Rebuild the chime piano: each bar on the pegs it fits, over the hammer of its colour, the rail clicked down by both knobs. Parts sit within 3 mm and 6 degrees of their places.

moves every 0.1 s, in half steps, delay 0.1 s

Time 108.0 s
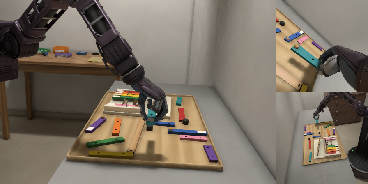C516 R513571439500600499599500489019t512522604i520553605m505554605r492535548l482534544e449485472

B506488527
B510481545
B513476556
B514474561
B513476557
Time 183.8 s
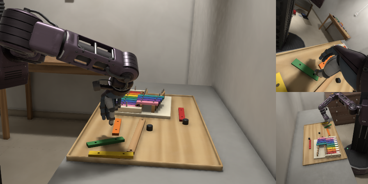C516 R481582456500600500457500590032t513517605i520562605m506562606r492534555l482532550e436514417

R500540497498498499500
R500518503
hold
hold
hold
hold
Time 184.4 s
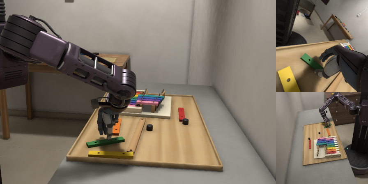C516 R481591453500600500456500590032t513517605i520562605m506562606r492534555l482532550e437518417

hold
R499500504
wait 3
R499508502
R499518502
R500524503
R500522503
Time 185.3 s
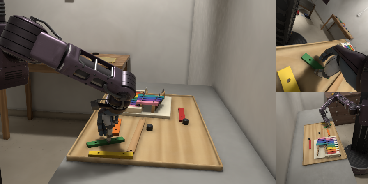C516 R480593453500600500456500590032t513517605i520562605m506562606r492534555l482532550e438519417

R500514503
hold
hold
Rt500505500i500495500m499495500
hold
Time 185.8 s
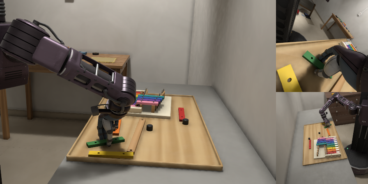C516 R481596453500600500456500590032t513517605i520562605m506562605r492534555l482532550e439520417

Rt500505500i500495500m500494500
Rt500504500i500495500m500494500
Rt500504500i500495500
Rt500504500i500495500m500494500
Rt500499500i500500499m500494500
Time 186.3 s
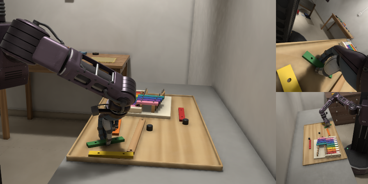C516 R481596453500600500456500590020t513523605i520555606m505556606r492534555l482532550e439520417

Rt500502499i500498499m500498499
Rt501508498i499496499m500497498r500500499l500501499
Rt501513497i499494499m500496498r500500497l501500498
R500496503t501513497i499494499m500495498
R501472508l501500498
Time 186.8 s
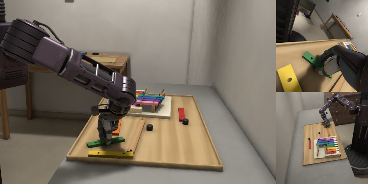C516 R481596453500600500456500590018t513523604i520554605m506554605r492534554l482533549e439520417

R505442517500504500500i499493498r500500498l501500498
R517416546500508500500t501511497r500500498
R528408578500514500500r500500498l500500498
R541432606500518500500
R547464618502520501500i499494498r500500498l500500498e563484529
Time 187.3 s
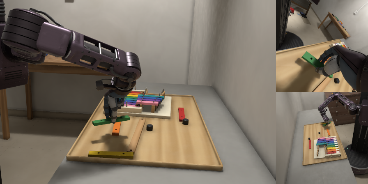C516 R484581461500600500460501592018t513524605i520553606m506554605r492534551l483533546e439514418

R549488622502520501500
R548496624500522500500
R548500627501522498500r500501498l500501499
R548500627501522498500
R548502624501522498500
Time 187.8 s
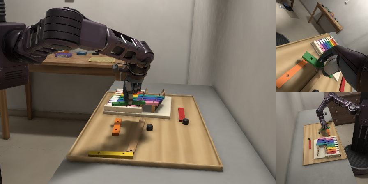C516 R497576494500600499479501598018t513524605i520554605m506554605r492534548l482533544e457513427

R548502624501522498500
R548500627501522498500
R549500625501522498500
R549502625501522498500
R548502624501522498500
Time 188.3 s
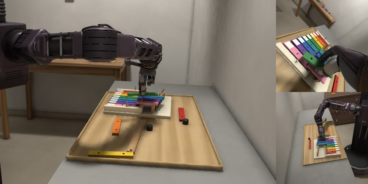C516 R510576524499600499497501600018t513524605i520554605m506554605r492535548l482534544e477523443

R544500616501522498500
R538500598501518498500
R525502565501512498500
R511506534
R501514511
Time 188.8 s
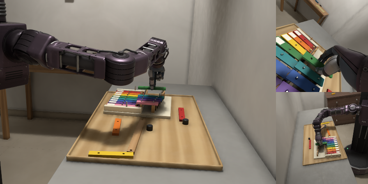C516 R519577546499600500511500599018t513524605i520554605m506554605r492535548l482534544e489543465

R500520503501502498500
R497516500
hold
hold
hold
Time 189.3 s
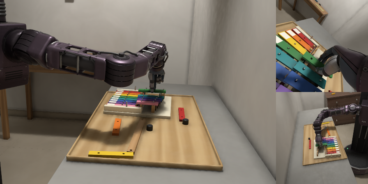C516 R519580548500600500512500599018t513524605i520554605m506554605r492535548l482534544e489544466

R500498500
hold
Ri500495499r499500502l500501499
hold
hold
Rr500499501
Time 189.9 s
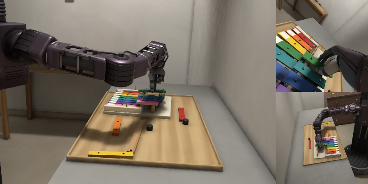C516 R519580548500600500512500599018t513524604i521554606m506554605r491535549l482534543e489544466

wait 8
R496498499
hold
hold
hold
R501500498500502503500
R501500498502506507500
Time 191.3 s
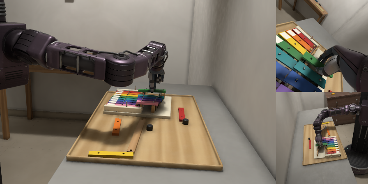C516 R519580548500600500512500599018t513524604i521554606m506554605r491534550l482535543e489544466

R501502498
R498506499
R497508500
R497508500500500500500
R499506502
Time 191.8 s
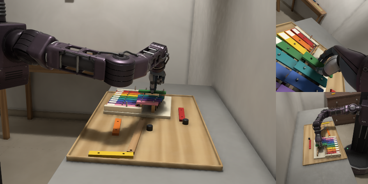C516 R520581547496600501515499599018t513524604i521554606m506554605r491534550l482535543e488544465

R499506502
hold
hold
hold
Rt500505499i500497499m500497499
Rt500499500i500499500m500499500
